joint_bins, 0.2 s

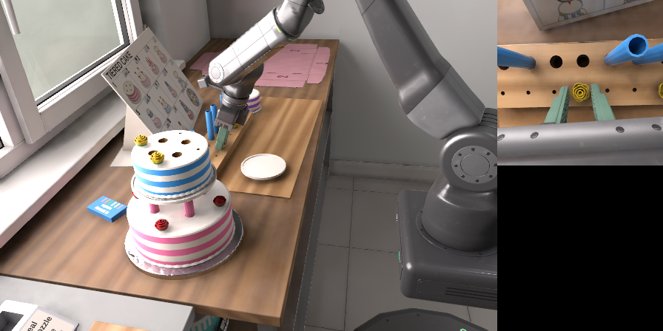R joints 18 48 80 11 34 -27, 624 -226 52, 34 1 -94, 1 -100 0, 30. Torso joints 404. Base. Camera 282 734 612, 23 -81 -53, -97 -24 -6

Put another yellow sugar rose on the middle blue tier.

128 129 128 128 127 128 69 128 128 128 128
